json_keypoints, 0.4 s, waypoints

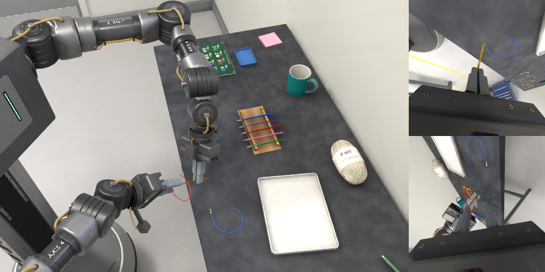R 510 160 156, 35 74 -57, -53 -35 -77, 28. L 545 240 102, 14 -49 -86, 93 -22 28, 3. Camera 857 -299 1081, -29 55 -78, 90 44 -3
{"right": {"points": [467.7, 70.5, 224.5, 522.3, 167.8, 174.3, 496.9, 151.3, 137.4]}, "left": {"points": [527.5, 299.3, 205.3, 555.2, 237.9, 105.4, 534.1, 242.8, 99.0]}}

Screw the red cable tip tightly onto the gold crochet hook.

{"right": {"points": [470.9, 78.2, 218.2, 524.4, 176.5, 168.7, 501.7, 158.1, 130.8]}, "left": {"points": [527.3, 298.9, 205.6, 554.0, 237.7, 105.3, 535.0, 242.1, 99.6]}}
